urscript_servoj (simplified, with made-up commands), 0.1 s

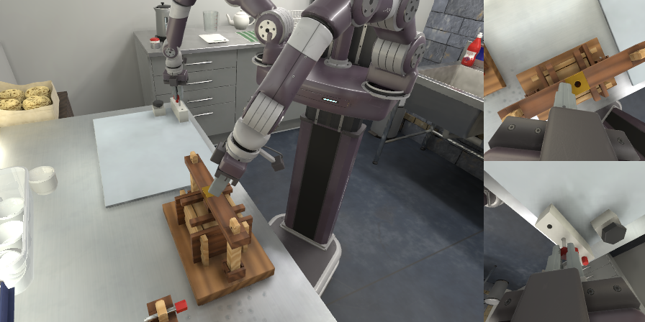R joints 80 52 21 86 -30 20 -83, 96 -625 110, -16 -10 -98, 51 -86 0, 13. L joints -14 44 26 70 39 30 -82, 561 -13 212, 18 -37 -91, -90 -44 0, 0. Torso joints 837. Base. Camera 964 335 673, -67 -46 -58, -59 81 4
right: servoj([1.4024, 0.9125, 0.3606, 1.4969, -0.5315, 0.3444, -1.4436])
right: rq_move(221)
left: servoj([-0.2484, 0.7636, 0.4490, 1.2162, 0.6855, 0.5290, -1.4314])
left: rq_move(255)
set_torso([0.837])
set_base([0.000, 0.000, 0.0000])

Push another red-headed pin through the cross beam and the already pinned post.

right: servoj([1.3993, 0.8425, 0.3379, 1.5558, -0.4675, 0.3732, -1.4970])
right: rq_move(255)
set_base([0.000, 0.000, -0.0001])
